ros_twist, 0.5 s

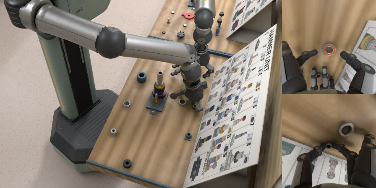R 615 110 818, 10 17 -98, -87 49 0, 14, tips 0 -18 144, 23 94 136, 0 14 146, -23 93 137. L 519 239 831, 1 0 -100, 87 50 1, 60, tips 0 40 137, 23 -103 129, 0 -38 138, -23 -101 130. Camera 1014 -662 1945, -42 46 -78, 74 67 0

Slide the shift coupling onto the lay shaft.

right_twist: {linear: {x: 0.030, y: -0.113, z: 0.044}, angular: {x: 0.00, y: 0.01, z: 0.23}}
right_gripper: {position: 0.000}
right_thumb: {thumb_x: 0.000, thumb_y: -0.011, thumb_z: 0.005}
right_index: {index_x: 0.000, index_y: -0.010, index_z: 0.006}
right_middle: {middle_x: 0.000, middle_y: 0.017, middle_z: 0.009}
right_ring: {ring_x: 0.000, ring_y: -0.003, ring_z: 0.003}
left_twist: {linear: {x: 0.000, y: 0.000, z: 0.000}, angular: {x: 0.00, y: 0.00, z: 0.00}}
left_gripper: {position: 0.060}
left_thumb: {thumb_x: 0.000, thumb_y: 0.000, thumb_z: 0.000}
left_index: {index_x: 0.000, index_y: 0.000, index_z: 0.000}
left_middle: {middle_x: 0.000, middle_y: 0.000, middle_z: 0.000}
left_ring: {ring_x: 0.000, ring_y: 0.000, ring_z: 0.000}
